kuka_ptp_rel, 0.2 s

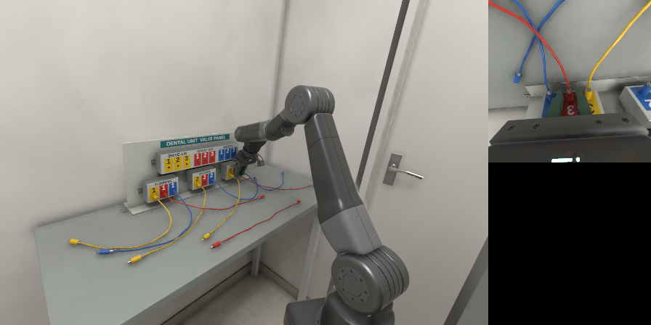R joints -17 44 63 8 49 -19, 725 166 910, 36 23 -90, -53 84 0, 24. Torso joints 345. Base. Camera -253 387 1298, 92 -23 -31, -22 -97 8

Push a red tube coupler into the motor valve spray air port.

PTP_REL {A1 0.03, A2 -0.65, A3 0.07, A4 -0.05, A5 0.58, A6 0.07}
